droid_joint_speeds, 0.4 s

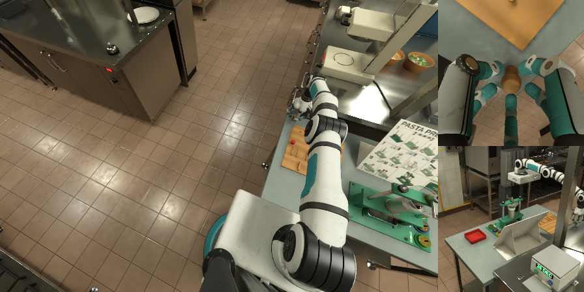R joints -4 85 28 0 67 -68, 801 58 41, 0 0 -100, 30 95 0, 42, tips 0 -29 147, 28 -9 147, 17 23 147, -17 24 147, -28 -9 146. Torso joints 722. Base. Camera 3 214 890, 43 19 -88, 41 -91 0

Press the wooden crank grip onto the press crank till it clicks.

[0.00, 0.00, 0.00, 0.00, 0.00, 0.00, 0.81, 0.000, 0.013, 0.000, -0.013, 0.002, 0.000, -0.008, -0.013, 0.000, 0.007, -0.013, 0.000, 0.013, 0.003, 0.000, 0.000, 0.000, 0.000, 0.000]
